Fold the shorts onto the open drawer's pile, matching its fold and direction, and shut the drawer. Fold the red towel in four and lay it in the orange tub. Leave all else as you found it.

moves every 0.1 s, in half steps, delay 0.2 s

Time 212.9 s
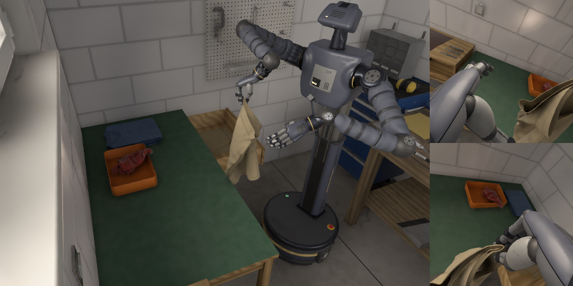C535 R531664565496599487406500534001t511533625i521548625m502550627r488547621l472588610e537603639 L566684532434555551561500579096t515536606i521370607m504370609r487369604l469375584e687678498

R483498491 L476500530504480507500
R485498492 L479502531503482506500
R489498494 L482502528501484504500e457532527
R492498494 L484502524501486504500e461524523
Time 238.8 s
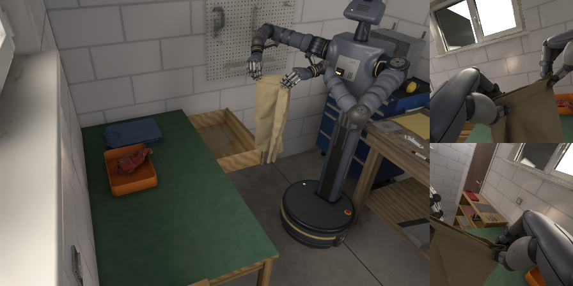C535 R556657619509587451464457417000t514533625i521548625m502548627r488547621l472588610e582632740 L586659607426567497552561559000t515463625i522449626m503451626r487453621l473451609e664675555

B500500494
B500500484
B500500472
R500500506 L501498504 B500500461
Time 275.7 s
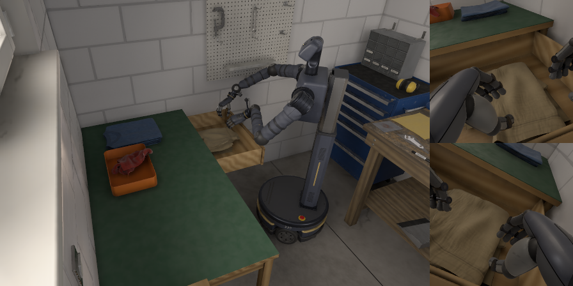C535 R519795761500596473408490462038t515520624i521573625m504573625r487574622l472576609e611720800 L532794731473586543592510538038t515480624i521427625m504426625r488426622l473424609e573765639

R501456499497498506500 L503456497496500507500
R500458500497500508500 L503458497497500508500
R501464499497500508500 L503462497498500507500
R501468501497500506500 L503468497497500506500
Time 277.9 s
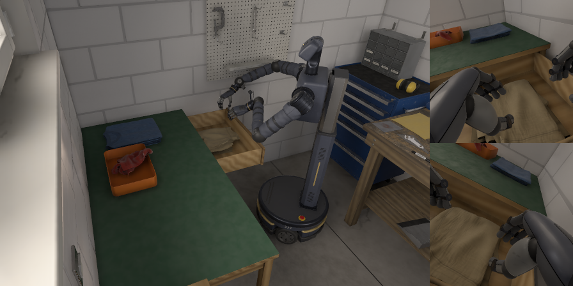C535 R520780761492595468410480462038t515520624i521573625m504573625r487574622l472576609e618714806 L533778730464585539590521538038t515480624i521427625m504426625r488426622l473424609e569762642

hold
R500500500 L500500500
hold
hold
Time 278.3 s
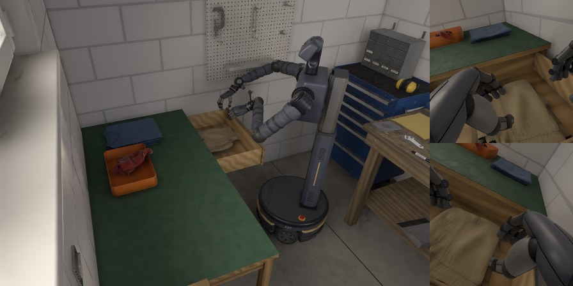C535 R520779760492595468410480462038t515520624i521573625m504573625r487574622l472576609e617714806 L532778729464585539590521538038t515480624i521427625m504426625r488426622l473424609e569762641

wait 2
L500496497500502500500
L502494493500506503500
L503490489500510506500
L505488485501514507500
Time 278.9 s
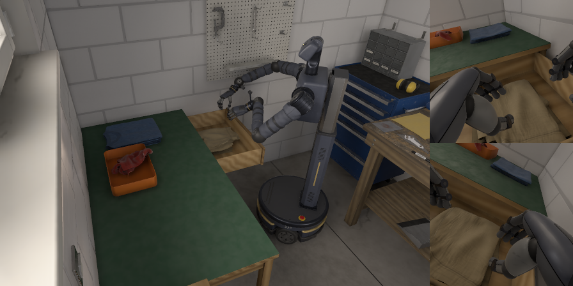C535 R520780760492595468410480462038t515520624i521573625m504573625r487574622l472576609e617714806 L532778729464585539591521537038t515480624i521427625m504426625r488426622l473424609e569762641

L506482480500518508500
L505480476500520511500
L505478473501524513500
L506478472501526513500
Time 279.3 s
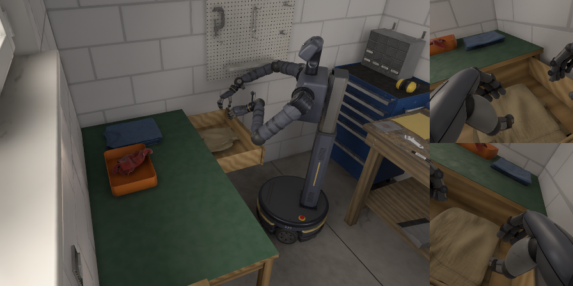C535 R520780760492595468410480462038t515520624i521573625m504573625r487574622l472576609e617714805 L533775725464583543593527526038t515480624i521427625m504426625r488426622l473424609e567761634

L506476472500528514500e478478433
L506476472500528514500
L505476470501528516500
L508476471502528514500
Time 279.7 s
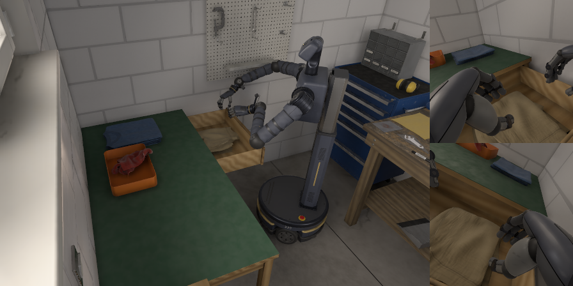C535 R520779760492595468410480462038t515520624i521573625m504573625r487574622l472576609e617714806 L535769720465579550593536508038t515480624i521427625m504426625r488426622l473424609e563759621

L506476472501528513500
L506476472501528513500
L506478472502528514500e494462429
L508480473505528514500e499460429
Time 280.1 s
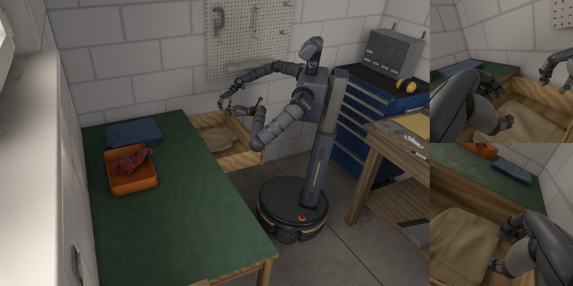C535 R520779760492595468410480462038t515520624i521573625m504573625r487574622l472576609e617714806 L536764714468575558589545490038t515480624i521427625m504426625r488426622l473424609e561753606

L506480475508530514500e506462428
L505480473512530513500e515464428
L505480473514530515500e519468433
L505480473514530515500
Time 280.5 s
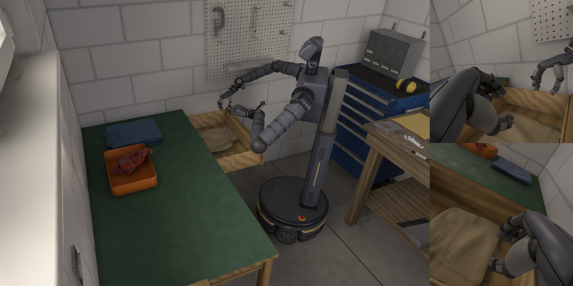C535 R520780760492595468410480462038t515520624i521573625m504573625r487574622l472576609e617714806 L538760709474569567579555474038t515480624i521427625m504426625r488426622l473424609e561745592

L505482473512530513500
L506482475512530513500
L506480478514532515500
L506482478514530512500
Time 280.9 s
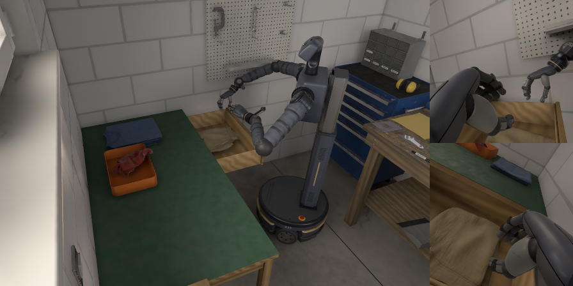C535 R520780760493595468410480462038t515520624i521573625m504573625r487574622l472576609e617714806 L539755704483560578566566464038t515480624i521427625m504426625r488426622l473424609e565739578

L506484480512526510500
L507486487510524510500
L505490487507522510500e583590527
L501492480507522510500
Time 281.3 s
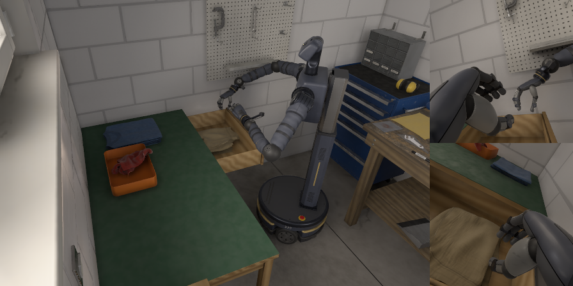C535 R520779760492595468410480462038t515520624i521573625m504573625r487574622l472576609e617714806 L541751700495552585551575458038t515480624i521427625m504426625r488426622l473424609e575743572

L499490476511524512500
L502484479512526513500
L503484483511526512500
L503488486510522510500
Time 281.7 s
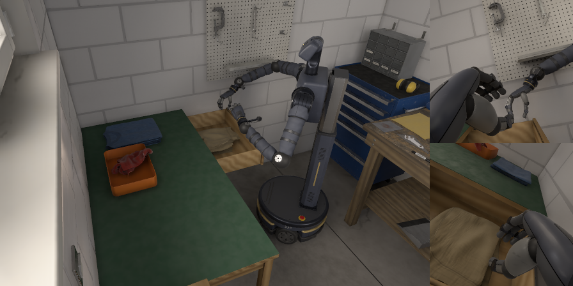C535 R520779760492595468410480462038t515520624i521573625m504573625r487574622l472576609e617714806 L542749696506546588538581455038t515480624i521427625m504426625r488426622l473424609e591760579

L503490489508518509500
L503492492505512506500
L502494496503508503500
L501498499
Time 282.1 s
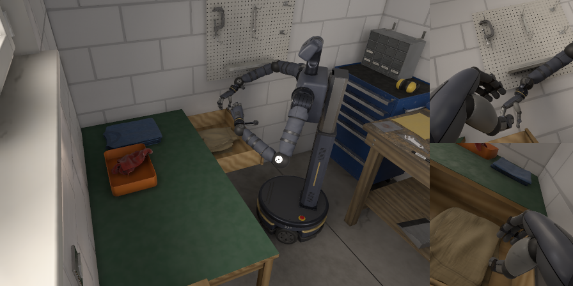C535 R520780760493595468410480462038t515520624i521573625m504573625r487574622l472576609e617714806 L543746693516541590525586456038t515480624i521427625m504426625r488426622l473424609e592764584

hold
hold
hold
R503502497t500504500i500496500m500495500r500495500l500495500 L499500496
R507504493501500501500t500505500l500494500 L499498490497496500500
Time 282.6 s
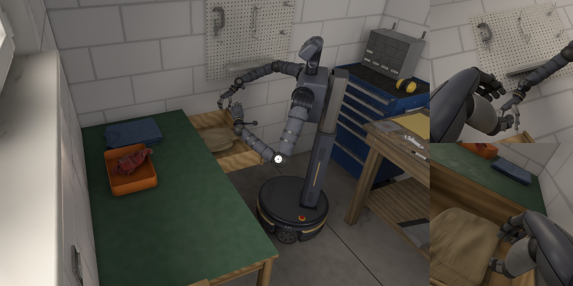C535 R520779760492595468410480462038t515520624i521573625m504573625r487574622l472576609e617714806 L543746692518541589523587456038t515480624i521427625m504426625r488426622l473424609e592764584

R515506486503502503500i500496500m500494500r500495500 L499498484494494500500e510494485
R522508482501502504500t500504500i500496500m500494500r500494500l500495500 L498496480494492500500e512490478
R529510478503502506500t500504500i500496500m500495500r500495500l500495500 L498494474493488498500e511482468
R535512476504502507500i500496500m500494500r500494500l500495500 L497494470492486497500
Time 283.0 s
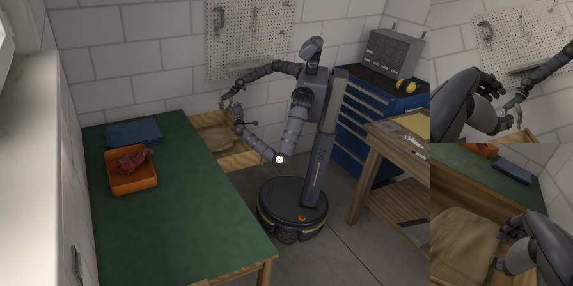C535 R522781758491595470410479462029t515525624i521569625m504568626r487568622l472570609e618713806 L543746690516543589525585454038t515480624i521427625m504426625r488426622l473424609e593763582

R542508469503500509500t500504500i500496500m500494500r500494500l500495500 L495494466489484497500
R548504469501498510500t500504500i500496500m500494500r500494500l500495500 L495494466489482497500
R553502475500498511500t500504500i500495500m500494500r500494500l500495500 L497494470490482498500
R554502479498496513500t500504500i500495500m500494500r500494500l500495500e539500515 L498494474490484498500
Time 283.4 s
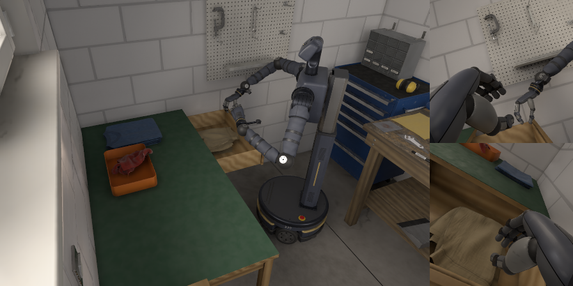C535 R530783753485595472411475462018t515529624i521564625m504560626r487561622l472564609e622710808 L541745683507549587531581451038t515480624i521427625m504426625r488426622l473424609e595758574

R557502479498496513500t500504500i500495500m500494500r500494500l500495500e565538516 L497494473489484497500
R571504479498496513500t500504500i500495500m500495499r500494500l500495500e589558515 L497494470486482497500
R581502478499494517500t500504500i500495500l501495500e600558510 L497492467486478497500
R584500476498494518500t500505500i500495500m500498500l501496500e602552503 L497492467486478497500
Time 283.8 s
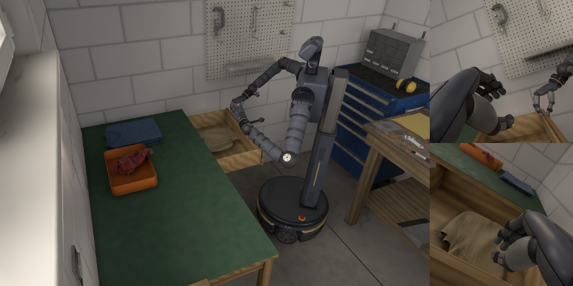C535 R541783748477593470414466461007t515534624i521558625m504553626r487554622l472558609e630711811 L540744677497556583539577450038t515480624i521427625m504426625r488426622l473424609e597748564

R582502470498494518500t500505500i500495500e592544496 L497494467486478497500
R573504464499494517500t500505500i500496500l500499500e581542490 L495494469486478497500
R561506457499494517500t500505500e568546482 L495494469486478497500
R550510451497496517500t500505498i500496499m500499499e560558473 L494494467486480497500
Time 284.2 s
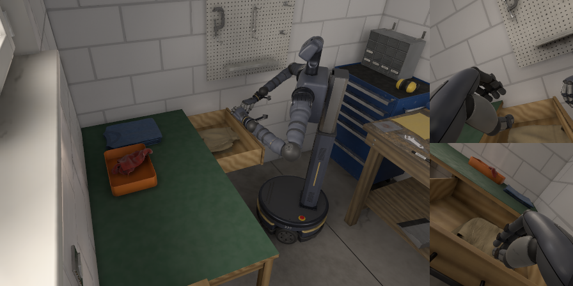C535 R558783742467589468421455457000t515539624i521553626m504551626r487551622l473553609e651722812 L539743670486564575549570449038t515480624i521427625m504426625r488426622l473424609e594727552

R541516445494496517500t501515494i499491496m500496497 L493494466486482497500
R537528440492496518500m500496498 L491496467486484494500
R537538440492496518500t501506498i499495498m500499500 L492496469487486493500
R537552440494496517500t501502500i500497499m501500501 L491496470489486494500
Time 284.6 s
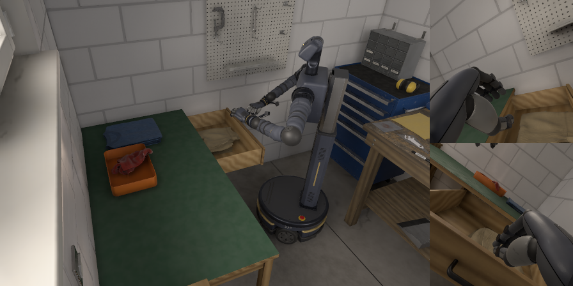C535 R568785731457583464429445457000t515543624i521551626m504549624r487551622l473553609e664733807 L537742663477572566558564450038t515480624i521427625m504426625r488426622l473424609e590701549

R537558440494496517500t501501499 L492496471489486494500
R534562440494496517500 L494496473489486494500
R531564443495496515500i500497499m500500499 L492496474487488495500
R528558448494496514500t500503499 L492498480490490495500
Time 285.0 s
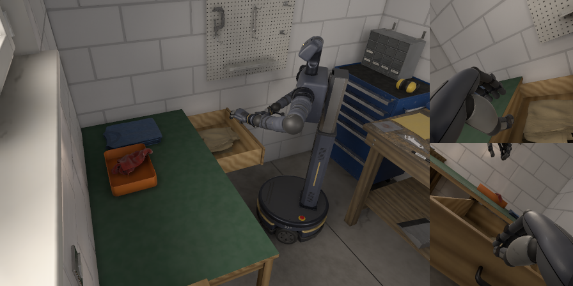C535 R575795718448575459438434458000t515542624i521552626m504549625r487551622l473553609e676750794 L536741656475578557567556451038t515480624i521427625m504426625r488426622l473424609e590685550

R523548457494498511500 L493498484492490497500
R515534469497498508500 L496498487494492497500
R509522480 L497500491496496498500
hold
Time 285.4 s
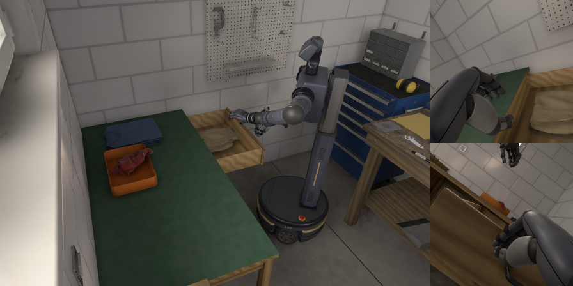C535 R580807708442568455446427459000t515541624i522551626m504550625r487551622l473553609e682760780 L534741652473583549572551453038t515480624i521427625m504426625r488426622l473424609e590674552

R503504497
R500500500
R500500500
hold
Rt501504499i499496499
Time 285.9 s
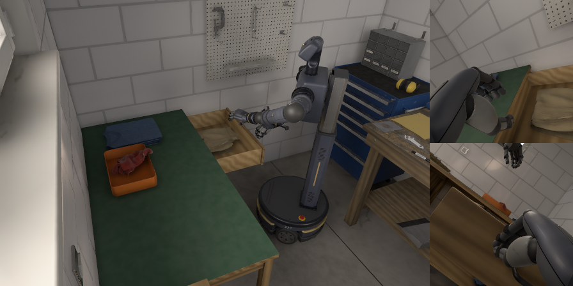C535 R581808706441567455447426459000t515541624i522551626m504550625r487551622l473553609e682762777 L534741651473584548573550453038t515480624i521427625m504426625r488426622l473424609e590671553

hold
R500500503 B500500501
L500500497 B500500503
R501500501500502500500t500503499i500497499 L500500494 B500500505
R501500501 L499500493500498500500 B500500506
R503500503 L500498494 B500500507
